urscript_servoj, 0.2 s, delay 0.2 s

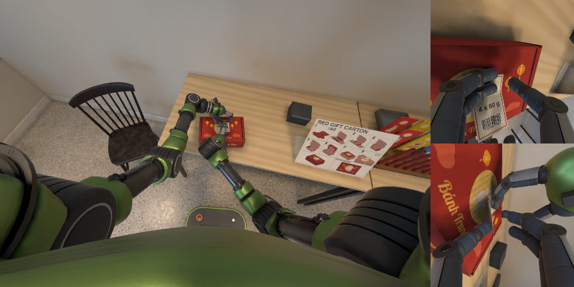R joints -42 3 92 -30 -84 49, 560 -13 926, 91 -23 -34, 37 12 92, 22, tips 0 -23 147, 12 16 147, -12 16 147. L joints -7 28 55 73 -77 86, 632 -27 902, 4 -53 -85, 5 -85 53, 14, tips 0 17 146, 12 -14 146, -12 -14 146. Torso joints 709. Base. Camera 96 5 1694, 44 3 -90, 7 -100 0
servoj([-0.7257, 0.0512, 1.5982, -0.5199, -1.4592, 0.8539]) # right
rq_move(211) # right
set_thumb([0.000, -0.023, 0.147]) # right
set_index([0.012, 0.016, 0.147]) # right
set_middle([-0.012, 0.016, 0.147]) # right
servoj([-0.1299, 0.4823, 0.9600, 1.2773, -1.3448, 1.4970]) # left
rq_move(227) # left
set_thumb([0.000, 0.017, 0.146]) # left
set_index([0.012, -0.014, 0.146]) # left
set_middle([-0.012, -0.014, 0.146]) # left
set_torso([0.709])
set_base([0.000, 0.000, 0.0000])

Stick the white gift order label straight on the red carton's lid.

servoj([-0.5724, -0.0699, 1.8129, -0.2901, -1.4740, 0.4876]) # right
rq_move(220) # right
set_thumb([0.000, -0.019, 0.144]) # right
servoj([-0.1302, 0.4868, 0.9378, 1.2812, -1.3411, 1.4809]) # left
rq_move(204) # left
set_index([0.012, -0.024, 0.149]) # left
set_middle([-0.012, -0.026, 0.149]) # left
set_base([0.000, 0.000, 0.0002])
